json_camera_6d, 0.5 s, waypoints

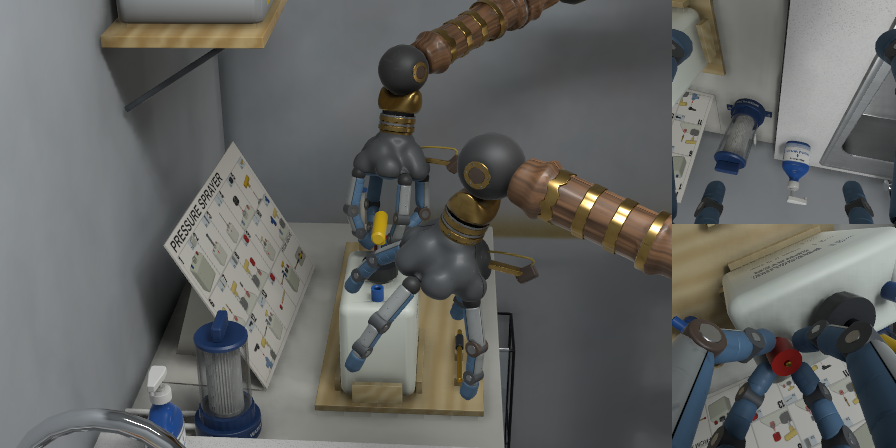R 79 26 1866, -11 98 17, -93 -4 -36, 29, tips 0 -24 178, 24 0 179, -1 24 179, -24 0 178. L 99 147 1504, -31 77 56, 67 59 -45, 195, tips 0 110 179, 110 0 179, 0 -110 179, -110 0 179. Base. Camera 1084, -3 -89 -45
{"right": {"position": [0.079, 0.026, 1.866], "rotation": [0.347, 0.199, -0.916, -0.931, -0.040, -0.362], "gripper": 0.029, "thumb": [0.000, -0.024, 0.178], "index": [0.024, 0.000, 0.179], "middle": [-0.001, 0.024, 0.179], "ring": [-0.024, 0.000, 0.178]}, "left": {"position": [0.099, 0.147, 1.504], "rotation": [0.675, -0.237, 0.698, 0.670, 0.594, -0.446], "gripper": 0.195, "thumb": [0.000, 0.110, 0.179], "index": [0.110, 0.000, 0.179], "middle": [0.000, -0.110, 0.179], "ring": [-0.110, 0.000, 0.179]}, "base": [0.000, 0.000, 0.000]}

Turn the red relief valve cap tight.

{"right": {"position": [0.077, 0.025, 1.866], "rotation": [0.844, -0.012, -0.536, -0.525, 0.187, -0.830], "gripper": 0.034, "thumb": [0.000, -0.026, 0.178], "index": [0.027, 0.000, 0.179], "middle": [-0.001, 0.027, 0.179], "ring": [-0.025, 0.000, 0.178]}, "left": {"position": [0.099, 0.147, 1.503], "rotation": [0.675, -0.237, 0.698, 0.670, 0.594, -0.446], "gripper": 0.195, "thumb": [0.000, 0.110, 0.179], "index": [0.110, 0.000, 0.179], "middle": [0.000, -0.110, 0.179], "ring": [-0.110, 0.000, 0.179]}, "base": [0.000, 0.000, 0.000]}
